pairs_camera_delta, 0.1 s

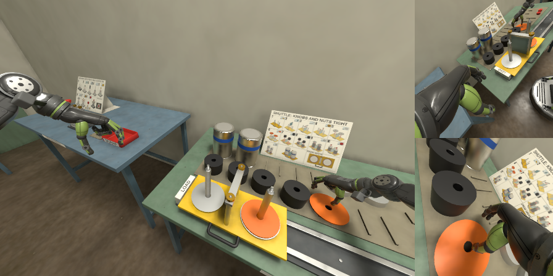R 532 257 633, -2 80 60, -34 -57 75, 72, tips 15 3 124, 24 90 125, 7 90 125, -10 41 66, -21 39 60. L -337 25 460, 15 91 40, -77 36 -53, 70, tips 15 -4 125, 24 -89 126, 7 -89 126, -10 -40 66, -22 -39 60. Base. Head 0 34. Camera 621, 0 -82 -57

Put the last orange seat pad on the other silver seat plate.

R: position x=-2 y=+16 z=+6 rotation rx=+0.0 ry=+0.4 rz=+0.2 grip=+1 thumb thumb_x=+0 thumb_y=+0 thumb_z=+0 index index_x=+0 index_y=+0 index_z=+0 middle middle_x=+0 middle_y=+0 middle_z=+0 ring ring_x=+0 ring_y=+0 ring_z=+0 little little_x=+1 little_y=+0 little_z=+0 | L: position x=+0 y=+0 z=-1 rotation rx=+0.0 ry=+0.0 rz=-0.1 grip=-1 thumb thumb_x=+0 thumb_y=+0 thumb_z=+0 index index_x=+0 index_y=+0 index_z=+0 middle middle_x=-1 middle_y=+0 middle_z=+0 ring ring_x=+0 ring_y=+0 ring_z=+0 little little_x=+0 little_y=+0 little_z=+0 | base forward=+0 left=+0 turn_left=+0.0 | head pan=+0.1 tilt=+0.0
